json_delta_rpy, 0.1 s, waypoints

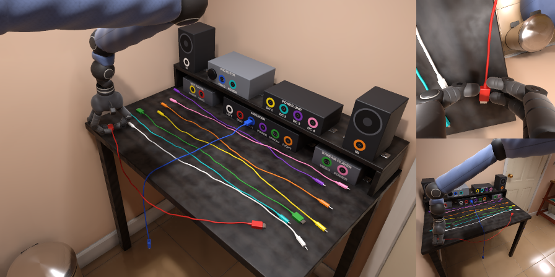R 710 -421 3, 9 6 -99, -30 95 3, 14, tips 0 -22 158, 15 11 159, -15 19 160. Base. Camera -411 -650 775, 80 -10 -60, -12 -99 1

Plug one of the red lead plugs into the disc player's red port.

{"arm": {"position": {"x": 0.4, "y": -1.3, "z": -2.1}, "rotation": {"roll": -0.1, "pitch": 0.2, "yaw": 0.1}, "thumb": {"thumb_x": 0.0, "thumb_y": -0.5, "thumb_z": 0.5}, "index": {"index_x": 0.0, "index_y": -3.2, "index_z": 0.1}, "middle": {"middle_x": 0.0, "middle_y": -0.1, "middle_z": -0.1}}, "base": {"forward": -0.1, "left": -0.1, "turn_left": 0.0}}
